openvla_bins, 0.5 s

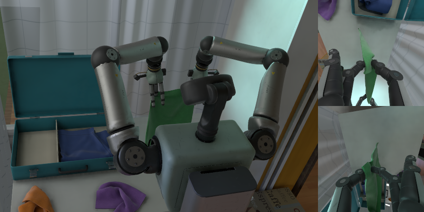R 175 -74 1666, -16 71 69, 24 70 -67, 0, tips 0 -12 143, 23 87 141, 0 6 144, -23 78 145. L -23 -67 1602, -2 69 73, -25 -71 66, 0, tips 0 9 145, 23 -83 143, 0 -8 147, -23 -78 145. Base. Camera 1320, 13 -80 -59

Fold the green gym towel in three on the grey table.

128 128 128 128 128 128 0 128 128 128 128 128 128 128 128 128 128 128 128 128 128 128 128 128 128 0 128 128 128 128 128 128 128 128 128 128 128 128 128 128 128
